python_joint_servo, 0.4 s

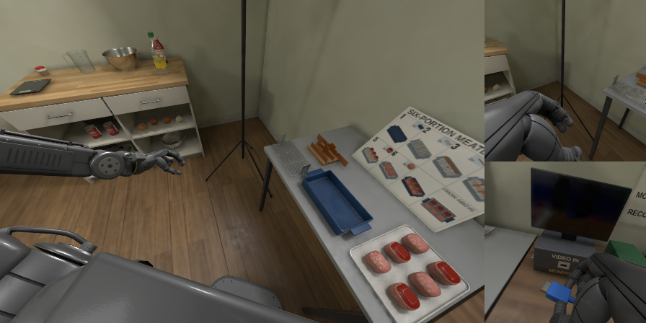R joints -53 43 58 82 74 -39 29, 213 -720 90, 45 18 -88, 33 -95 -2, 8, tips 15 24 91, 15 52 92, 5 38 53, -8 36 47, -18 35 43. L joints -6 118 -34 130 116 10 33, 407 309 208, 14 -64 -76, -97 -25 4, 27, tips 13 -20 104, 20 -59 105, 6 -59 105, -8 -34 55, -18 -33 50. Torso joints 771. Base. Camera 126 19 638, 63 16 -76, 25 -97 0
right.servo_j([-0.922, 0.744, 1.019, 1.425, 1.296, -0.674, 0.513])
right.gripper.move(0.008)
right.move_thumb(0.015, 0.024, 0.091)
right.move_index(0.015, 0.052, 0.092)
right.move_middle(0.005, 0.038, 0.053)
right.move_ring(-0.008, 0.036, 0.047)
right.move_little(-0.018, 0.035, 0.043)
left.servo_j([-0.113, 2.051, -0.591, 2.265, 2.025, 0.176, 0.584])
left.gripper.move(0.027)
left.move_thumb(0.013, -0.020, 0.104)
left.move_index(0.020, -0.059, 0.105)
left.move_middle(0.006, -0.059, 0.105)
left.move_ring(-0.008, -0.034, 0.055)
left.move_little(-0.018, -0.033, 0.050)
torso.move(0.771)
base.move(0.000, 0.000, 0.000)

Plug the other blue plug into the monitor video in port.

right.servo_j([-0.675, 0.699, 0.953, 1.522, 0.521, -0.915, 1.327])
right.gripper.move(0.000)
right.move_thumb(0.015, 0.030, 0.088)
right.move_index(0.017, 0.043, 0.087)
right.move_middle(0.005, 0.037, 0.053)
right.move_ring(-0.009, 0.036, 0.047)
right.move_little(-0.018, 0.034, 0.044)
left.servo_j([-0.114, 2.051, -0.590, 2.265, 2.026, 0.175, 0.583])
left.move_thumb(0.012, -0.019, 0.105)
left.move_middle(0.005, -0.059, 0.105)
